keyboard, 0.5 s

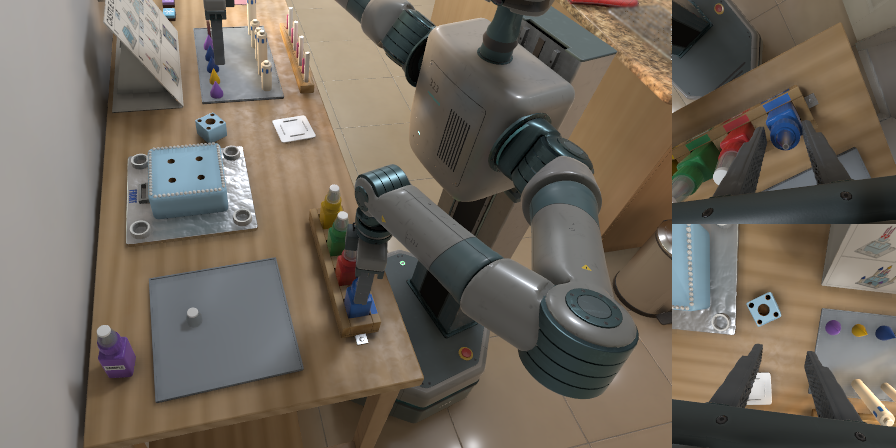R -231 699 1149, 0 100 0, -20 0 98, 56. L 121 804 543, 0 100 0, -9 0 -100, 47. Base. Camera 1767, 7 75 65, 100 -9 0

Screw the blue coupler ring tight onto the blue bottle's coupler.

L> q59
